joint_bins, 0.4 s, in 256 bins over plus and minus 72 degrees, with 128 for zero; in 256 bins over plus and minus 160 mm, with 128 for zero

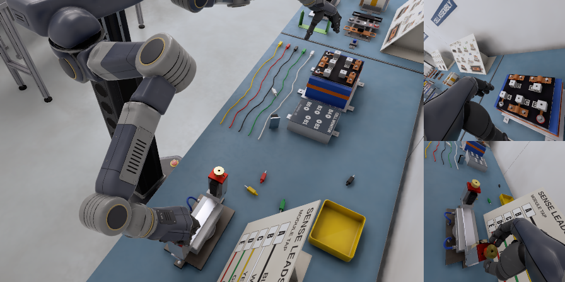R joints 3 108 119 77 -88 -93 -133, 487 -370 172, 0 0 -100, 54 84 0, 32, tips 15 23 124, 23 70 125, 6 70 125, -10 41 63, -22 40 57. L joints 85 69 -65 104 39 -94 55, 441 510 232, 8 1 -100, -59 -81 -6, 96, tips 15 12 123, 21 -106 124, 4 -106 125, -13 -107 122, -28 -104 102. Torso joints 639. Base. Camera 754 -587 902, -38 52 -76, 81 59 -1

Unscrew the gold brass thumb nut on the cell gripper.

99 128 114 168 165 164 180 85 128 128 128 128 128 128 128 128 128 128 128 130 128 128 129 128 128 128 128 128 128 128 255 128 128 128 128 128 128 128 128 128 128 128 128 128 128 128 128 128 128 128
